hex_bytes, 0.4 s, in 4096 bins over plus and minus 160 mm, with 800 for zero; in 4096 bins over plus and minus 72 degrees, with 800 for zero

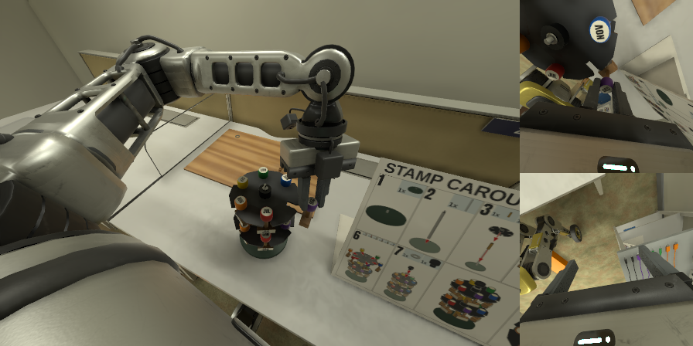R 496 199 -365, 0 100 0, 85 0 -52, 110. L 98 269 196, 6 97 -24, 98 -1 20, 22. Base. Head 31 45. Camera 481, 0 70 71, 100 0 0

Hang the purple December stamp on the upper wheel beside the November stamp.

8008008008008008000007F97B27FF800800800FED800800800800800
